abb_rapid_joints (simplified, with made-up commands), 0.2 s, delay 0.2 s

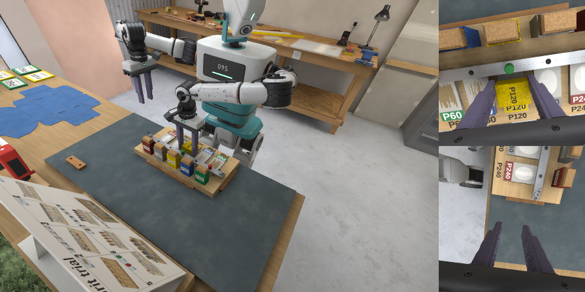R joints 112 58 -88 118 110 -102 -27, 372 -241 1050, 0 1 -100, 100 -1 0, 37. L joints 105 13 -106 100 102 -76 82, 405 9 915, 1 0 -100, -1 -100 0, 59. Torso joints 347. Base. Camera 923 427 1512, -67 -35 -65, -52 85 8
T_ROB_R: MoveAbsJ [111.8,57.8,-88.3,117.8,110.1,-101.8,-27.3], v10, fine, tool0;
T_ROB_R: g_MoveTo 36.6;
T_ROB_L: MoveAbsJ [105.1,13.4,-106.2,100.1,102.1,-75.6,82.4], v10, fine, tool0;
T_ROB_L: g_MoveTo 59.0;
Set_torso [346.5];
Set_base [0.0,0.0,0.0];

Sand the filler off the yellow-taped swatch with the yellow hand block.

T_ROB_R: MoveAbsJ [111.8,57.7,-88.3,117.7,110.1,-101.8,-27.3], v10, fine, tool0;
T_ROB_L: MoveAbsJ [104.8,13.6,-106.3,101.0,101.6,-75.5,83.2], v40, fine, tool0;
T_ROB_L: g_MoveTo 49.0;
Set_base [-0.2,0.0,0.0];
